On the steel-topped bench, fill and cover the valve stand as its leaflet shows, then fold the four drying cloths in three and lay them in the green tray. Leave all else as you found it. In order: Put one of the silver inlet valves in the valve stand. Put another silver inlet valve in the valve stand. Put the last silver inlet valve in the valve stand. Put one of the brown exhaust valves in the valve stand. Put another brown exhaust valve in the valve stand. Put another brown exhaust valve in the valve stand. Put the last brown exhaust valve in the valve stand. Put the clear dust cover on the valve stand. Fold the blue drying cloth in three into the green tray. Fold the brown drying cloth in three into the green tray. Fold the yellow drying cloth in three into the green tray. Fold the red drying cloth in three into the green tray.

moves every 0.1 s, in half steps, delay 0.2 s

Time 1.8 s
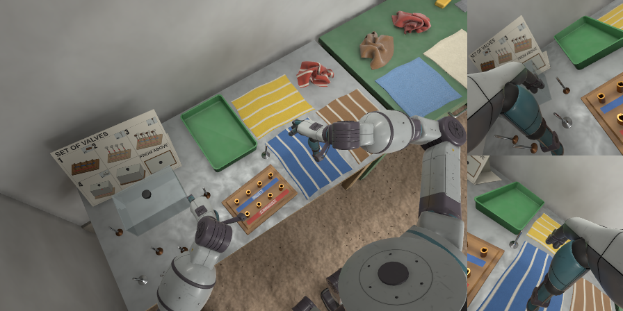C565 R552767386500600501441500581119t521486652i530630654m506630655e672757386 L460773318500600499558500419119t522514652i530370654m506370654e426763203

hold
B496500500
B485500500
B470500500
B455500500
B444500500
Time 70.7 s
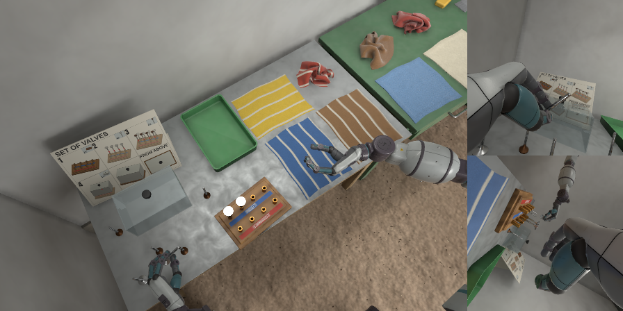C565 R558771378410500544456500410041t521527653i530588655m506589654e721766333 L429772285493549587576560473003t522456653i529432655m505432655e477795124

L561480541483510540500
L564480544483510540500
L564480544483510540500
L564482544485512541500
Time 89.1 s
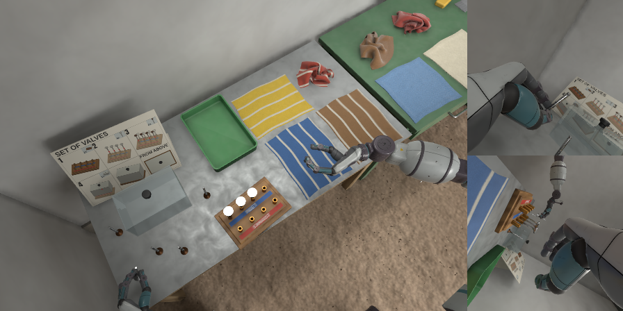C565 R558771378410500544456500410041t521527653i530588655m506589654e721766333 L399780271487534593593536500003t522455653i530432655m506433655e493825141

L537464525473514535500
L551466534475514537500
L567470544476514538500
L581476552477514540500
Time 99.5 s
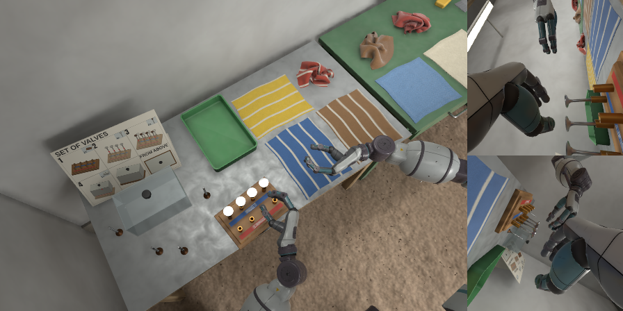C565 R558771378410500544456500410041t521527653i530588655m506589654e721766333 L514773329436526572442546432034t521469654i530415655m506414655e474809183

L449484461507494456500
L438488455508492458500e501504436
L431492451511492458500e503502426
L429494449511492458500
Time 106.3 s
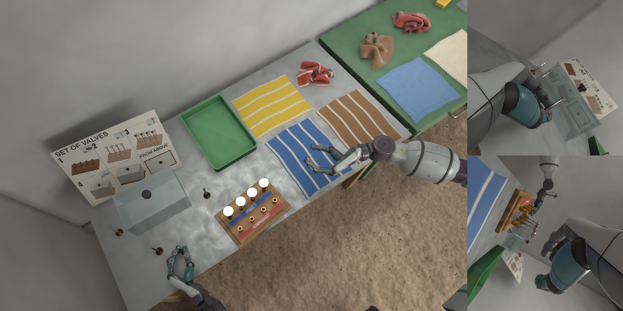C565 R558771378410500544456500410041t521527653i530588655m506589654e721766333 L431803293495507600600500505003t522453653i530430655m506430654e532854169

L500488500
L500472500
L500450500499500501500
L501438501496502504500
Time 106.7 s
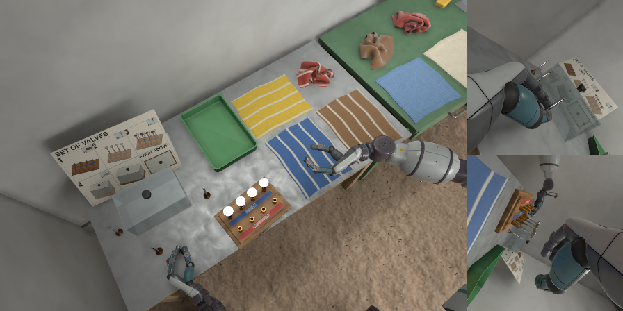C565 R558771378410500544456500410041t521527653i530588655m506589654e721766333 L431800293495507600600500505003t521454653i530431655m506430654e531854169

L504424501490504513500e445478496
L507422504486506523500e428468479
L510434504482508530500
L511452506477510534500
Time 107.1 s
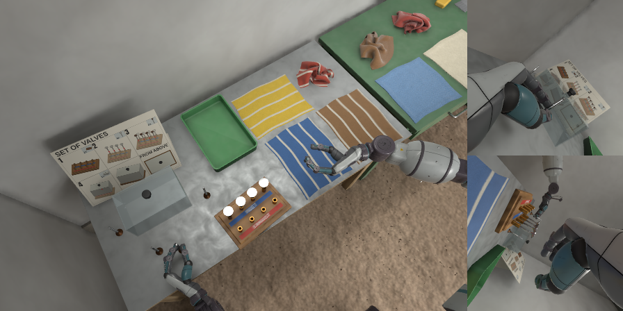C565 R558771378410500544456500410041t521527653i530588655m506589654e721766333 L432787293496512599600508503003t521454653i530431655m506430654e522850169

L513466504475512537500
L513466504476512538500
L514466506477512537500
L516466507477512537500
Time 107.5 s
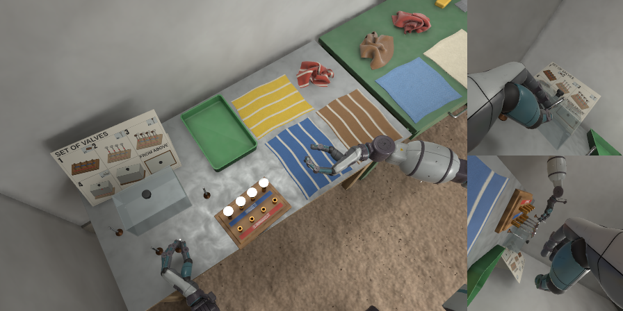C565 R558771378410500544456500410041t521527653i530588655m506589654e721766333 L434779294498528596594532493003t522454653i530431655m506430654e507841159

L516466507476512535500
L518470507476512538500
L525474508479510538500
L534478511479510538500
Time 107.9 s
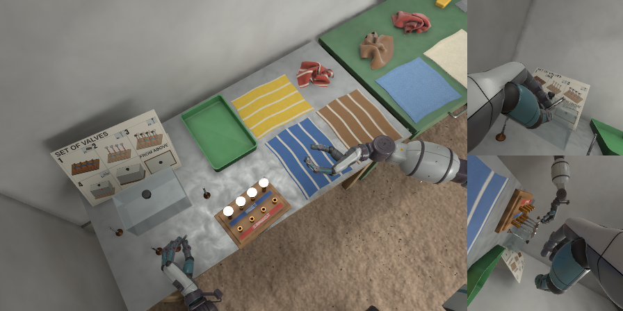C565 R558771378410500544456500410041t521527653i530588655m506589654e721766333 L438774296496543590582553479003t522454653i530431655m506430654e494829150

L544482515480510540500
L550484515482510541500e460448475
L552488515483512540500e465452479
L552486515483512540500e465452485
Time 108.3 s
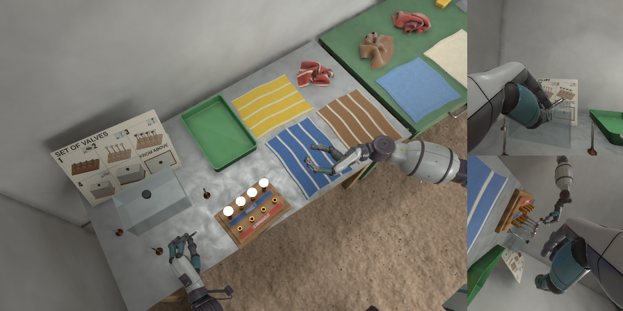C565 R558771378410500544456500410041t521527653i530588655m506589654e721766333 L445771298488553584563569465003t522454653i530431655m506430654e485819146

L551490517482510538500e466454492
L554488517482510541500
L554488517482510541500
L554490517483510540500
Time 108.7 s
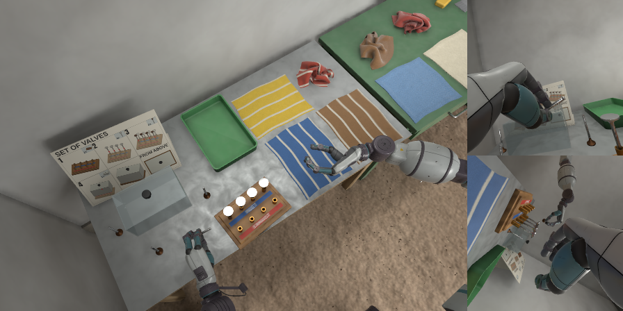C565 R558771378410500544456500410041t521527653i530588655m506589654e721766333 L455768301478559578540578452003t522454653i530431655m506430654e479810144

L554494517483510540500
L555494518485510541500
L555496521487510541500
L557500522489510542500
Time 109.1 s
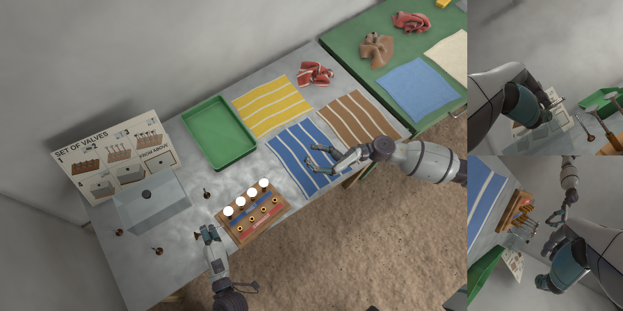C565 R558771378410500544456500410041t521527653i530588655m506589654e721766333 L466767304465559572513580441003t522454653i530431655m506430654e473803146

L557502522489510542500
L558502521489510542500
L558502521489510542500
L557502522489510542500
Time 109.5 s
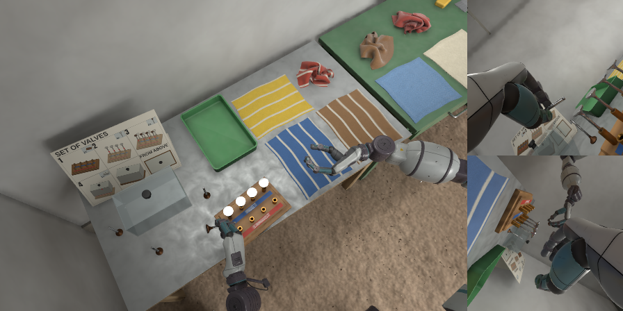C565 R558771378410500544456500410041t521527653i530588655m506589654e721766333 L477767309452553570486575435003t522454653i530431655m506430654e471800150

L555502521489510542500
L552504521489510542500
L547510518490508541500e486480525
L542514517492508542500
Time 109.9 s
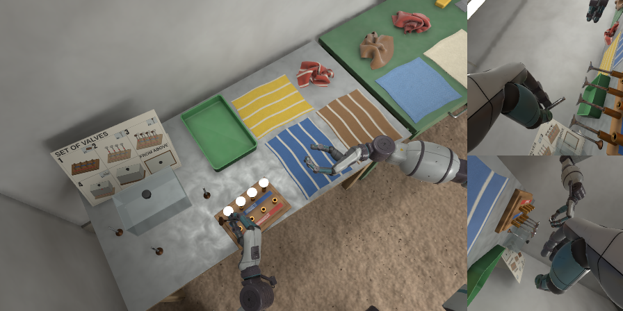C565 R558771378410500544456500410041t521527653i530588655m506589654e721766333 L487767313442542570461561431003t522454653i530431655m506430654e468797157

L534518514493508544500
L528522514494508542500
L523524511494508542500
L521524513494510542500
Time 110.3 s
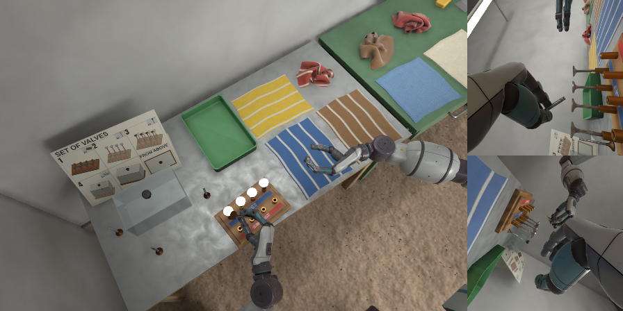C565 R558771378410500544456500410041t521527653i530588655m506589654e721766333 L494770316435527571442542431003t522454653i530431655m506430654e466795160

L520524511496508544500
L520528511496508544500
L518534510494508540500
L511536508496508535500
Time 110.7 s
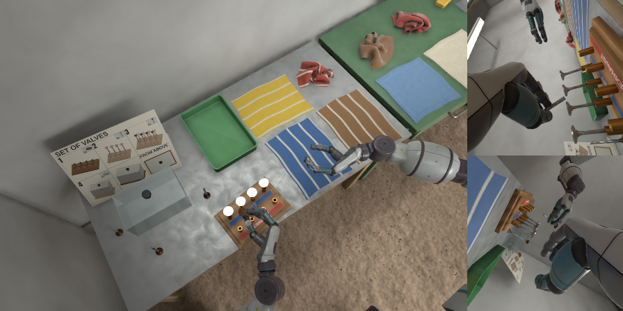C565 R558771378410500544456500410041t521527653i530588655m506589654e721766333 L498774319434508574428520433003t522454653i530431655m506430654e466795161

L504540507497506528500
L501540504497504523500
L501536504497502517500
L500528503499502513500
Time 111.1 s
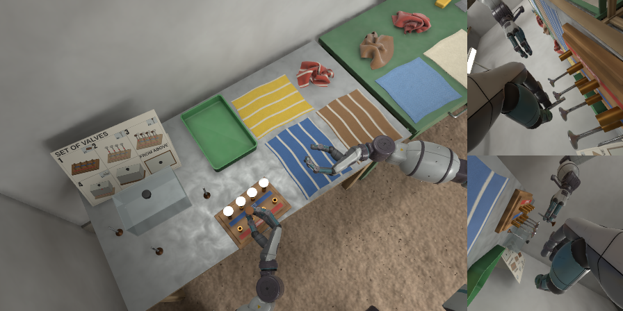C565 R558771378410500544456500410041t521527653i530588655m506589654e721766333 L500781321436496577423502436003t522454653i530431655m506430654e466795160

L500516500
L500506500t500488496i500509496m500503499
L500500500500500500500
hold
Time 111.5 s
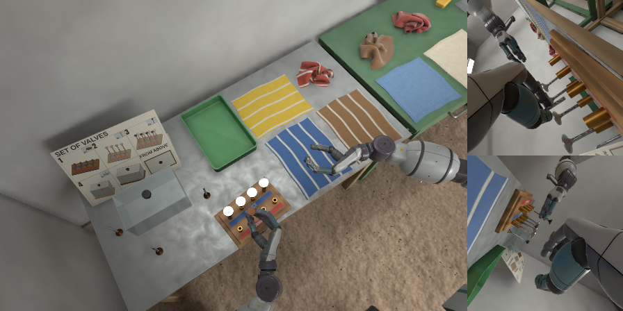C565 R558771378410500544456500410041t521527653i530588655m506589654e721766333 L500785321437493578422498437003t521454653i530431655m506430655e467796160

hold
L500500500
L500504500501500501500e500500500
L500506500
L501508501503500500500
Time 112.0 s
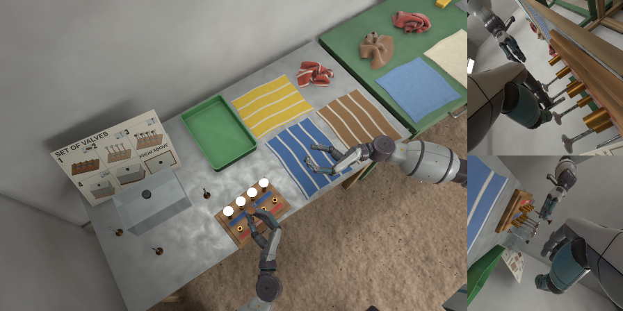C565 R558771378410500544456500410041t521527653i530588655m506589654e721766333 L500785321437493578422498437003t521454653i530431654m505430655e467796160

L501508501
hold
L500504500
L500506500
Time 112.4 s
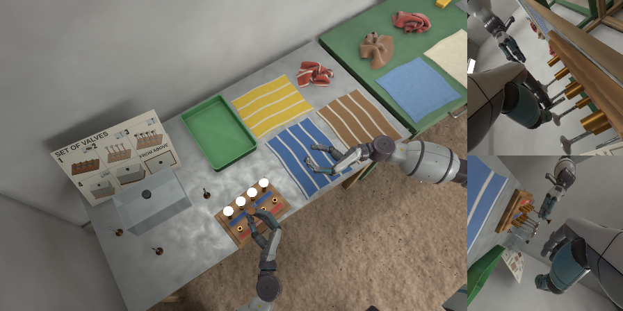C565 R558771378410500544456500410041t521527653i530588655m506589654e721766333 L500787321437492577422498437003t521454653i530431654m505430655e468798159

L500510500
L500510500
L500510500
L500510500
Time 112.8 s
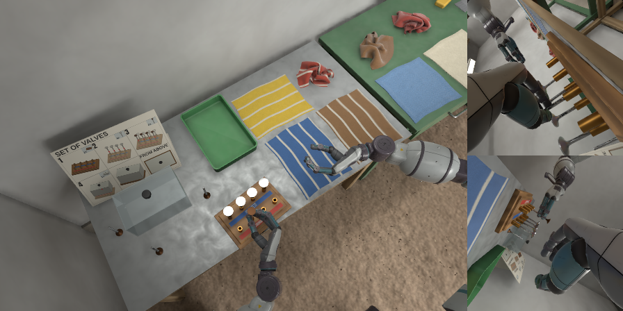C565 R558771378410500544456500410041t521527653i530588655m506589654e721766333 L500788321437492577422498437003t521454653i530431654m505430655e469799159

L500510497
L500510497t501488496m501505498
L500510500
L500510500
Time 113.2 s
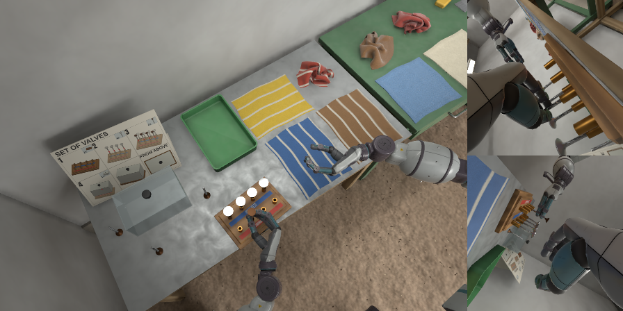C565 R558771378410500544456500410041t521527653i530588655m506589654e721766333 L500790321437492577422498437003t521454653i530431654m505430655e469801158

L500510500
L501508499
hold
hold
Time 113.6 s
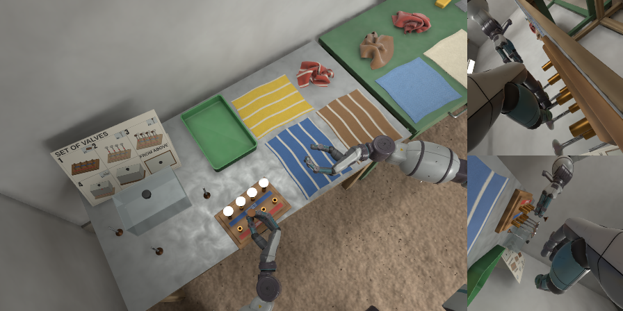C565 R558771378410500544456500410041t521527653i530588655m506589654e721766333 L500792321437492577422498437003t521454653i530431654m506430655e470802158

L500500500
hold
hold
Lt501494498i500504499m500502499
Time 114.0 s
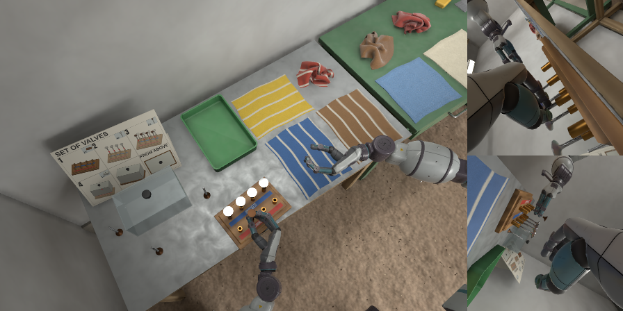C565 R558771378410500544456500410041t521527653i530588655m506589654e721766333 L500792321437492577422498437003t521454653i530431654m506430655e470802158

Lt500501500i500501500m500501500
Li500499500m500499500
hold
Lt500500499i500499500m500498500
Lt500501500i500499500m500498500
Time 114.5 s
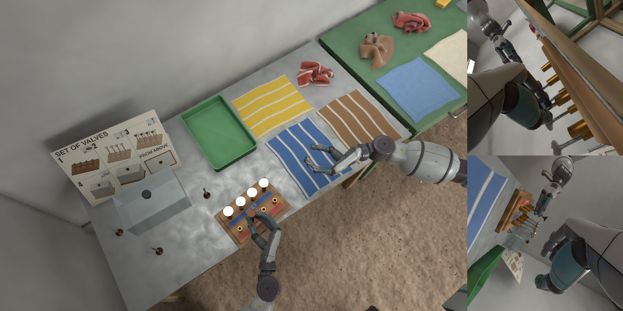C565 R558771378410500544456500410041t521527653i530588655m506589654e721766333 L500792321437492577422498437006t522456653i530430655m506429655e470802158

Lt500505500i500495500m500494500
Lt500508500i500491499m500492499
Lt500510500i500489500m500490500
Lt500510500i500490500m500491500
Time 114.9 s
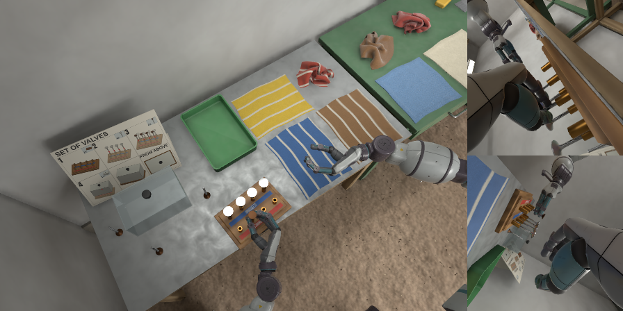C565 R558771378410500544456500410041t521527653i530588655m506589654e721766333 L500792321437492577422498437011t521458653i530427655m506425655e470802158

hold
Lt500503500
Lt500501500
hold
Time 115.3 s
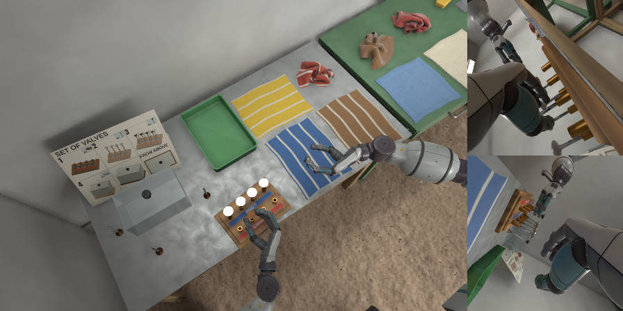C565 R558771378410500544456500410041t521527653i530588655m506589654e721766333 L500792321437492577422498437032t521469653i530416654m506415655e470802158

L501500499
L506500494
L510498487
L514498480
L518496476
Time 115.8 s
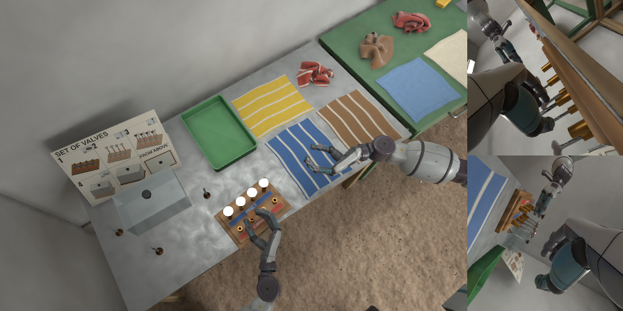C565 R558771378410500544456500410041t521527653i530588655m506589654e721766333 L501792320437492577422498437033t521469653i530415654m506415655e470802157

L523496472
L525490469
L524482470
L521474473
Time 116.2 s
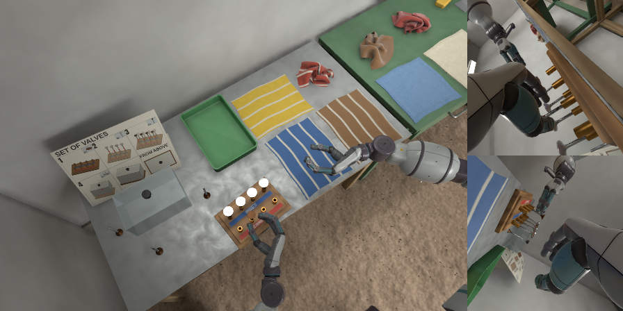C565 R558771378410500544456500410041t521527653i530588655m506589654e721766333 L505792315437492577422498437033t521469653i530415654m506415655e471802153

L520470477
L514474483e490480499
hold
L501496499
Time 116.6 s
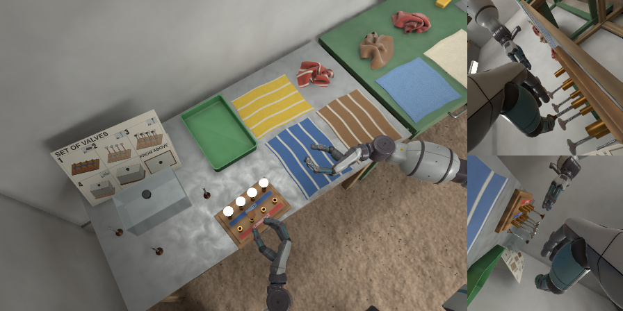C565 R558771378410500544456500410041t521527653i530588655m506589654e721766333 L509786310437492577422498437033t521469653i530415654m506415655e469799152

hold
L500500500
hold
L496494496501498493500
L490486493501498482500
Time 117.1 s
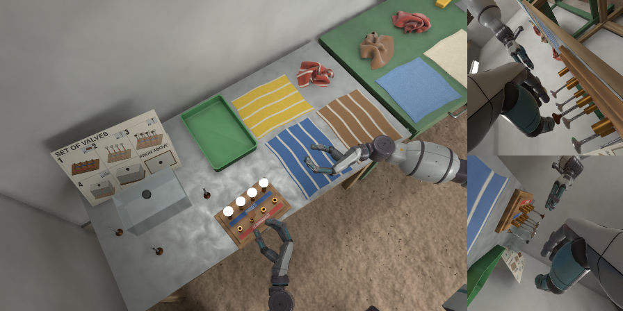C565 R558771378410500544456500410041t521527653i530588655m506589654e721766333 L510785309437492577422498437033t521469653i530415654m506415655e469798152

L484478490503496469500
L479470487504494462500
L477468483504492456500
L476466482504492456500
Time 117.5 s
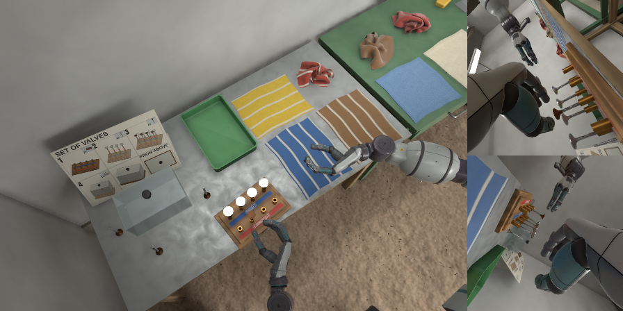C565 R558771378410500544456500410041t521527653i530588655m506589654e721766333 L507782307435502576425514435033t521469653i530415654m506415655e469798150

L477468483504494456500
L476468484504494456500
L473468485504494456500e496486487
L472468483504492456500e494484486
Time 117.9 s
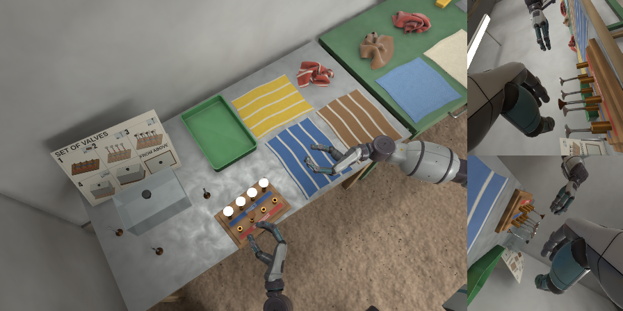C565 R558771378410500544456500410041t521527653i530588655m506589654e721766333 L502776304435521573437537432033t521469653i530415654m506415655e470797147

L465470482506492458500
L458476480506492458500
L441484478508492458500
L428488476511492458500
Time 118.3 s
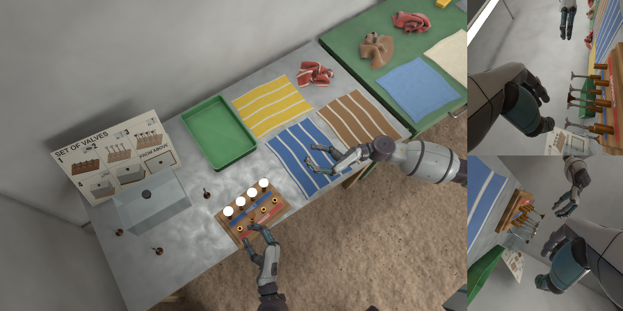C565 R558771378410500544456500410041t521527653i530588655m506589654e721766333 L495771300440538571454556431033t521469653i530415654m506415655e469794143

L421492475511492458500
L419492473511492458500
L419492473510492459500
L416494473510490459500e511486455
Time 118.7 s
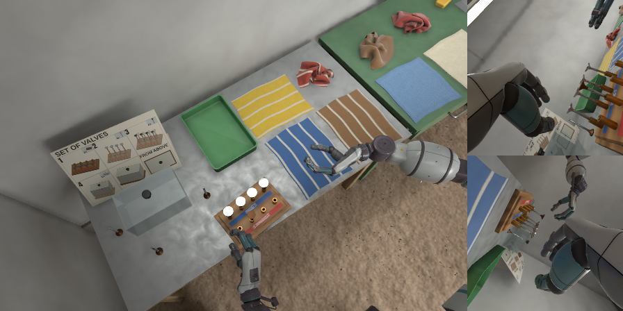C565 R558771378410500544456500410041t521527653i530588655m506589654e721766333 L481769295450550571478572434033t521469653i530415654m506415655e471791132

L416492473511490458500e511488460
L419494473513490459500e514494466
L421496475513490459500e515502470
L426500478513492459500
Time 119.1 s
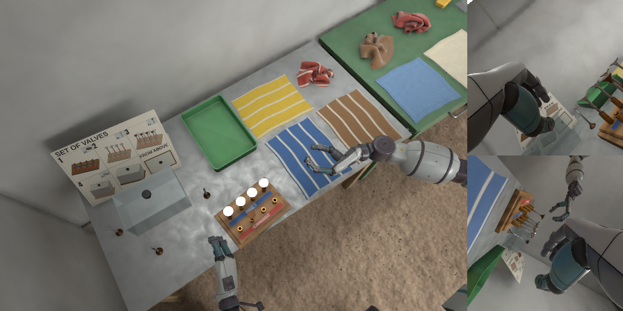C565 R558771378410500544456500410041t521527653i530588655m506589654e721766333 L465768289462558573504579439033t521469653i530415654m506415655e473787123

L435506480515492459500
L442512485518490462500
L446516486518490462500
L448516487518490462500
